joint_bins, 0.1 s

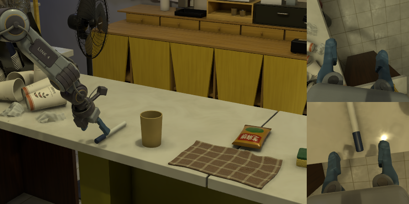R joints 116 17 -18 83 -22 -1 -18, 517 -371 55, 53 3 -85, 7 -100 0, 70. L joints 157 13 53 88 26 -77 85, 330 19 407, -15 -35 -92, -89 45 -3, 72. Torso joints 665. Camera -635 -1315 685, 79 50 -35, 53 -85 -1

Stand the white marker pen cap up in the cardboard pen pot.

120 129 131 118 129 126 131 114 128 128 128 128 128 128 128 255 128
